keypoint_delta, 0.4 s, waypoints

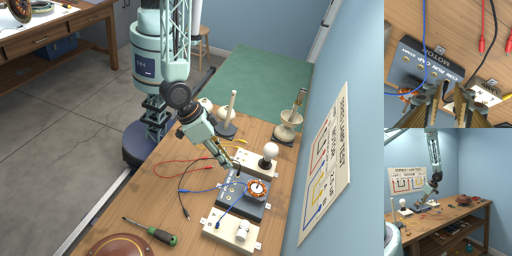R 196 734 669, 61 79 -7, -2 10 99, 24. Base. Camera 840, 6 66 75, 100 -10 0

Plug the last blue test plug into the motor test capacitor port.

R478475463515497562462514538
